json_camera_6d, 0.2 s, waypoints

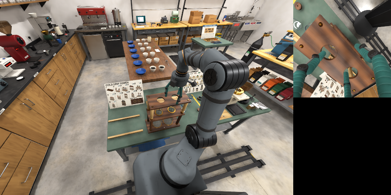R 197 -2 709, 0 68 73, 22 72 -66, 98. Base. Camera 951, 0 -68 -73
{"arm": {"position": [0.197, -0.002, 0.709], "rotation": [0.975, -0.165, 0.152, 0.224, 0.715, -0.662], "gripper": 0.098}, "base": [0.000, 0.000, 0.000]}

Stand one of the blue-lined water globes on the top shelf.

{"arm": {"position": [0.201, -0.002, 0.710], "rotation": [0.975, -0.161, 0.156, 0.224, 0.715, -0.662], "gripper": 0.098}, "base": [0.000, -0.043, 0.000]}
